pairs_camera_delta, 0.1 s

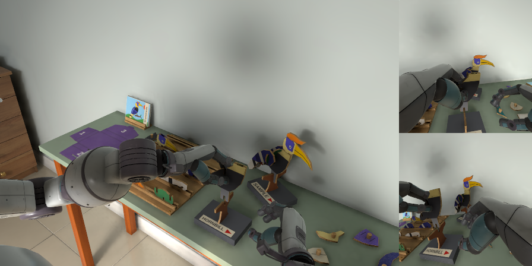R 156 234 806, -45 20 87, 63 -62 46, 36, tips 22 30 153, 34 86 154, 9 87 154. L 61 135 830, 59 71 39, -45 69 -57, 0, tips 25 -71 144, 34 -90 155, 9 -89 156. Base. Camera 697, 1 -86 -51

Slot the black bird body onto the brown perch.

R: position x=+0 y=+0 z=+0 grip=+1 thumb thumb_x=+0 thumb_y=+0 thumb_z=+1 index index_x=+0 index_y=+0 index_z=+0 middle middle_x=+0 middle_y=+0 middle_z=+0 | L: position x=-1 y=+5 z=+3 rotation rx=+0.0 ry=+0.1 rz=+0.0 thumb thumb_x=+1 thumb_y=-10 thumb_z=-6 index index_x=+0 index_y=+6 index_z=-1 middle middle_x=+0 middle_y=+5 middle_z=-1 | base forward=+0 left=+0 turn_left=+0.0
